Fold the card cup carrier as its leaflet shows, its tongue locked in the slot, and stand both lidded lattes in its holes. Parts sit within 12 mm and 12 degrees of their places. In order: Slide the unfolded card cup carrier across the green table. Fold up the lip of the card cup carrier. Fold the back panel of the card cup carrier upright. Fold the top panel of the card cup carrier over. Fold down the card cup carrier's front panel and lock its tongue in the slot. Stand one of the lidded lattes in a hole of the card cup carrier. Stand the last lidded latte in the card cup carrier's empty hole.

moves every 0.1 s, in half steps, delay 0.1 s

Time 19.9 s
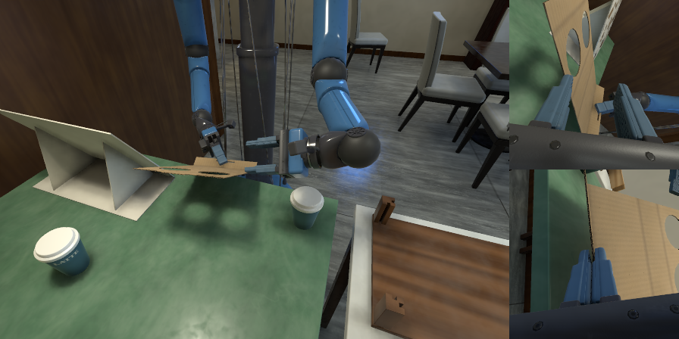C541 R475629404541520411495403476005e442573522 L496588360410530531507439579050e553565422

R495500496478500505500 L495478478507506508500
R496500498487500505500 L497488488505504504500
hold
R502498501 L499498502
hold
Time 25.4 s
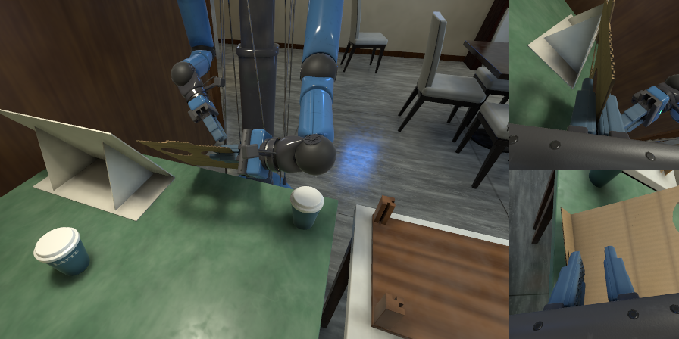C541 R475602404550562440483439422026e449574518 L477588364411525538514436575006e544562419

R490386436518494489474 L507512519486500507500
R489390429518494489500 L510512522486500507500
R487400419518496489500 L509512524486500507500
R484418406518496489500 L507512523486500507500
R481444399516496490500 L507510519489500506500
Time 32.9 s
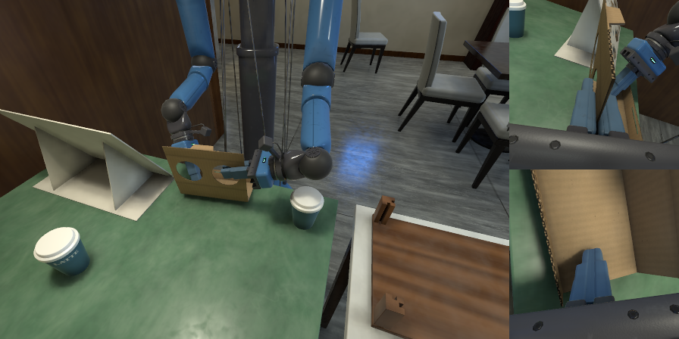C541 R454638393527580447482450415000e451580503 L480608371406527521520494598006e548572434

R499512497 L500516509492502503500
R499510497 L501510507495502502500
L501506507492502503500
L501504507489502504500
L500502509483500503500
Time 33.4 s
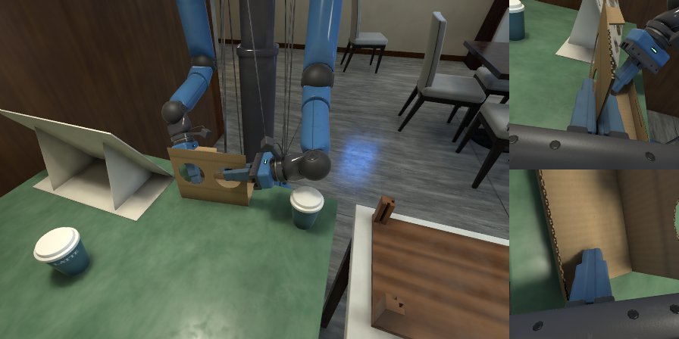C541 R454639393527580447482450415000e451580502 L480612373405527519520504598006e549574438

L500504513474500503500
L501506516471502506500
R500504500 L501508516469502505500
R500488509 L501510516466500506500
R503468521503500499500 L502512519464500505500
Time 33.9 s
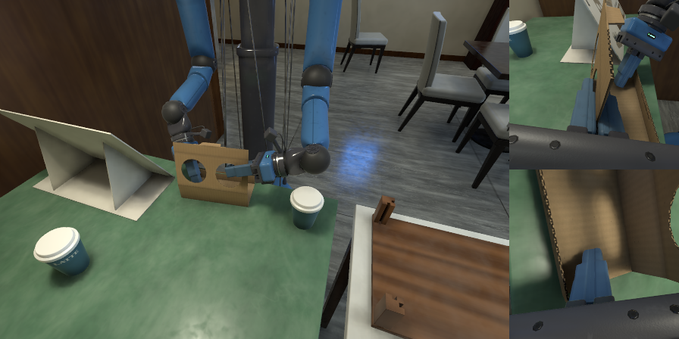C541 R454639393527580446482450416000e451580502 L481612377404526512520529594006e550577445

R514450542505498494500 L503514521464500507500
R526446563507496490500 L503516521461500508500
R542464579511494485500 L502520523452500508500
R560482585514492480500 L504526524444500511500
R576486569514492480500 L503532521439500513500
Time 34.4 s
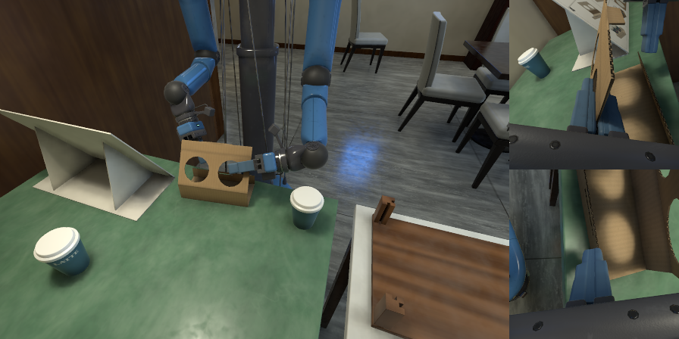C541 R461628409536581453481457412000e453576513 L482616383402520502516566574006e552580456

R591480547512492484500 L502536519437500513500
R597472514507496490500 L501538516437500513500
R595470485503498495500 L501538512441500512500
R578478459 L501534507452500509500
R557490445 L501528503464500505500
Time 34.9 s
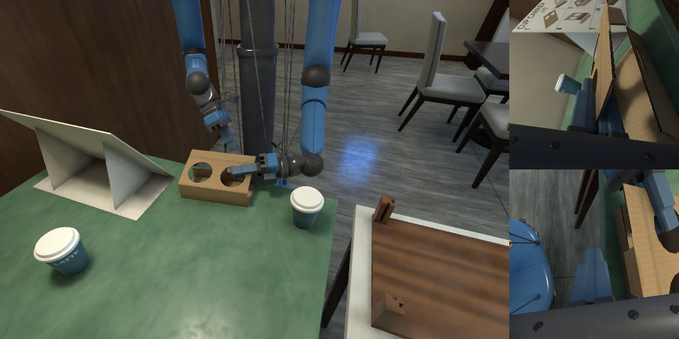C541 R485622415545580460481465408000e440575517 L483624388400506494505597524006e553581460

R529500447 L500518500480500504500
R509506462 L500510500493500501500
R500504480
L499506502
hold
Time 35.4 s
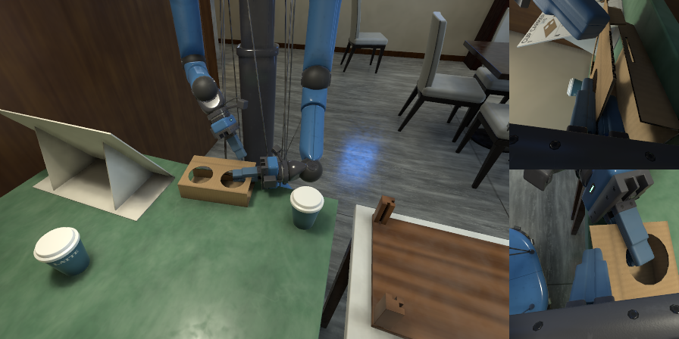C541 R490622405546580461481466408000e440579504 L483627388400502493502600509006e552580457

hold
hold
R499506497 L499504497
R497512496
R498520495 L498504495
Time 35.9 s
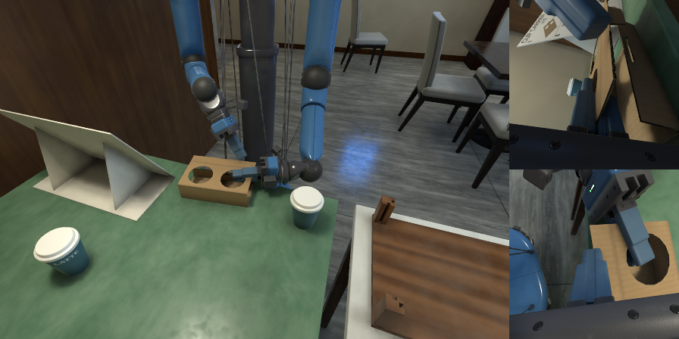C541 R490623405546580461481466408000e440579504 L483627388400502493502600509006e552580457

R498524495 L498504495505500498500
R497524492
R498522490
R498516490
R498512490
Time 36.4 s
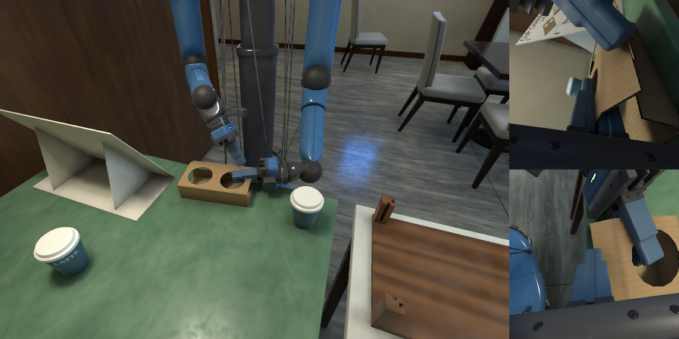C541 R490628403546580461481466408000e441579503 L483627387400503493502600509007e552580456

hold
hold
hold
hold
R498506490
R496508485500498500500 L499500502505500498500
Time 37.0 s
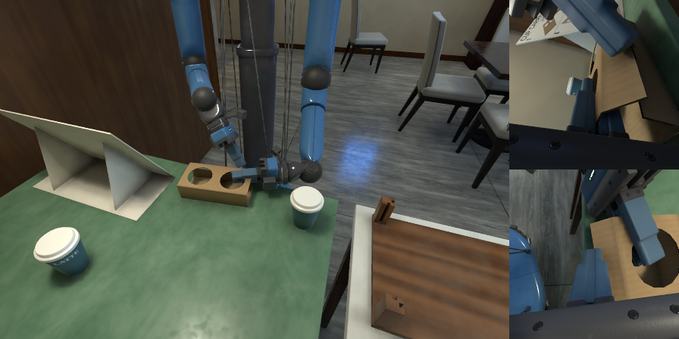C541 R490629402546580461481466408000e442579502 L483627387400503493502600509007e552580456

R495508487
R497508492 L501504503502500501500
R498508495 L501504503500502500500
R498508495 L501504503498502499500
L502504505
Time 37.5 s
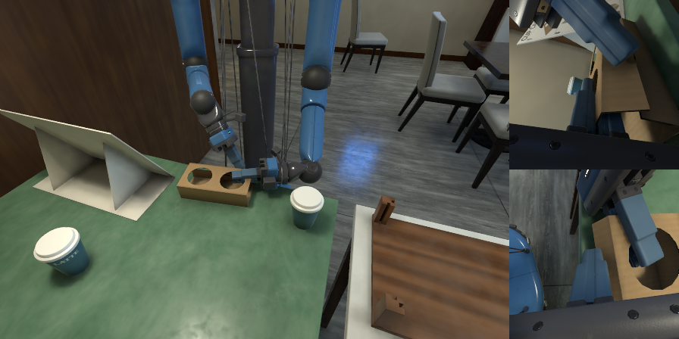C541 R489630400547579461482466408000e443580501 L483627387400502493502600508006e552580455

R498506495 L502504505500502500500
R498506495 L502504505498502499500
R498506495 L502504505498502499500
L502504505
hold
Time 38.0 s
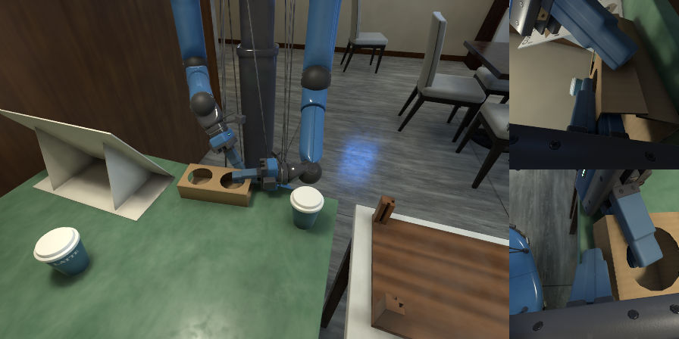C541 R489632400547579461482466408000e443580500 L483627387400501493501600504006e552580455

hold
R499502497 L502504505
R499504497 L503504508503502499500
L502504510
R498502495
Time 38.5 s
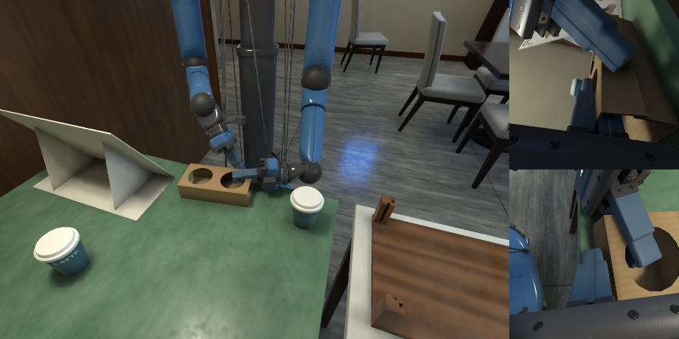C541 R489632400547580461482466408000e443580500 L483628388400501493501600503006e552580455

hold
hold
R498500495
hold
hold
R499500493
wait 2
R497500492
R498500490
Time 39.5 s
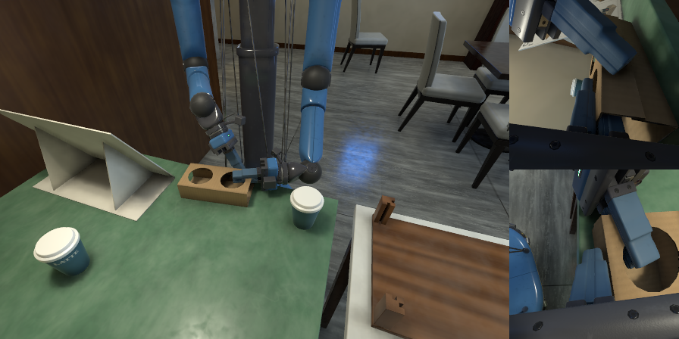C541 R489632400547580462482466408000e443580499 L483628388400501493501600503006e552580456

R497500488
R497500488
hold
L503502508503502499500
R500500496 L501502507500500500500
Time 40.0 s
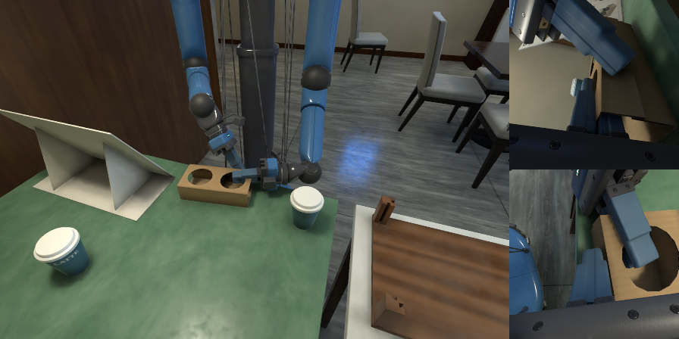C541 R489632399547580462482467407000e443580499 L483628387400501493501600503006e552580455

R501500503 L502500505500500500500
R503500508 L500500504500502500500
R503500508 L499498502498500499500
R502500505
L500498500500500500500
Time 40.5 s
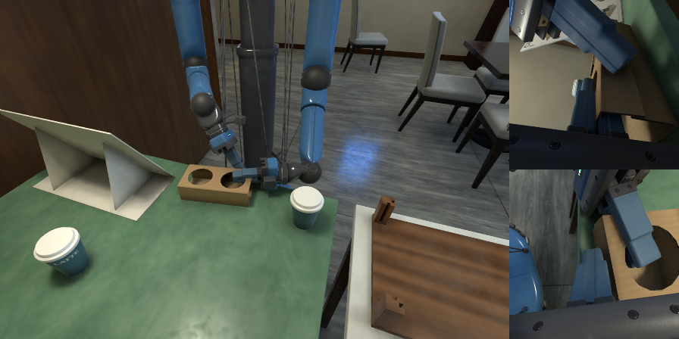C541 R489632400546580461482466408000e443580500 L483627388400500493500600501006e552580456

hold
hold
R498494504 L500500500500500500520
R497488507 L499500502
R496482509
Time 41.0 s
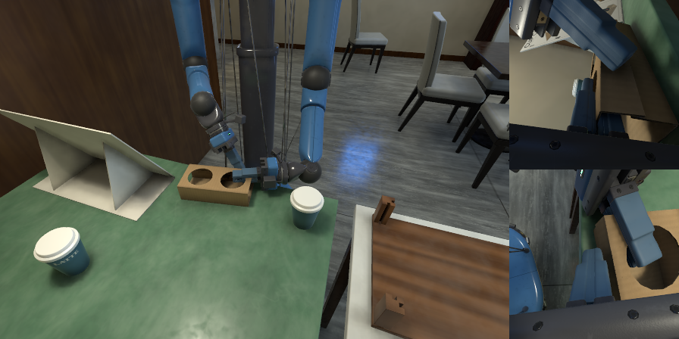C541 R489631401546580461482466408000e442580501 L483627388400500493500600501006e552580456

R495478511
R493476515
R493474515 L502500501
R493474515 L515500500
R494474513 L531500504
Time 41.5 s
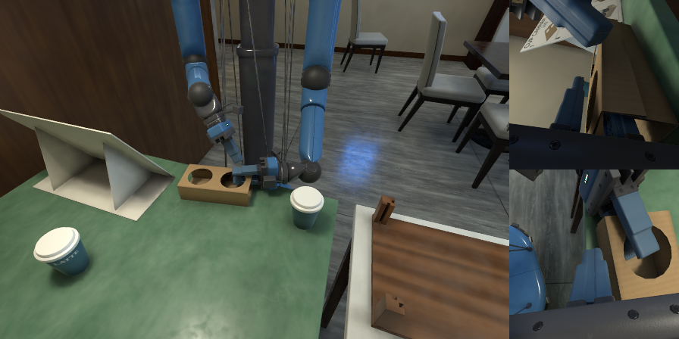C541 R487625404546580461482466408000e442579505 L483627388400500493500600501026e552580457

R495474515 L547498504
R495474515 L557498505
R494476513 L562500505
R495480511 L556500504
R497488507 L534500503
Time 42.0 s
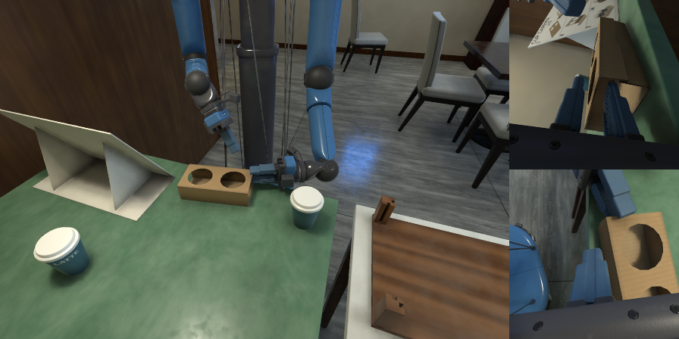C541 R486618408546580461481466408000e441578509 L498627389400501492500600501026e555581459

R499496502
hold
hold
R501496503 L506482492512494497500
R501494507 L515462483528486493500
